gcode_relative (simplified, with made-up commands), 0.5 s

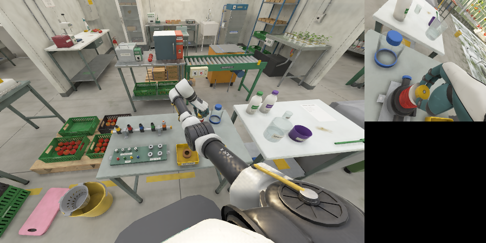R 560 -359 148, 0 -1 -100, -55 -84 0, 26, tips 16 26 124, 24 66 125, 6 66 126, -10 43 56, -22 42 51. Base. Head -22 46. Camera 69 -35 685, 64 -26 -72, -38 -93 0

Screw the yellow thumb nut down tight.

G91 G1 X-0.6 Y0.2 Z-0.1 A-0.1 B0.0 C45.7 S38.4
M100 (thumb) -0.7 -5.6 0.1
M100 (index) -0.1 6.3 0.3
M100 (middle) -0.1 7.6 0.3
M100 (ring) 0.2 -0.7 5.5
M100 (little) -0.4 -2.0 5.0
